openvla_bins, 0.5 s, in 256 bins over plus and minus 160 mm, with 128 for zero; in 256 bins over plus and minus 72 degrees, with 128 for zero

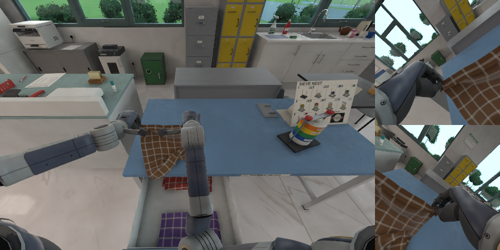R 0 4 652, -1 35 94, 0 -94 35, 0, tips 16 51 120, 25 57 125, 4 57 126, -12 51 122, -28 53 109. L -237 3 650, 0 35 94, 0 94 -35, 0, tips 17 -47 122, 21 -58 126, 4 -51 123, -13 -49 122, -27 -51 110. Base. Head 0 44. Camera 1478, 0 -72 -70

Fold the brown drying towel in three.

152 60 93 144 128 128 0 128 128 128 128 128 128 128 128 128 128 128 128 128 128 128 152 59 92 144 128 128 0 128 128 128 128 128 128 128 128 128 128 128 128 128 128 128 128 128 128 128 128
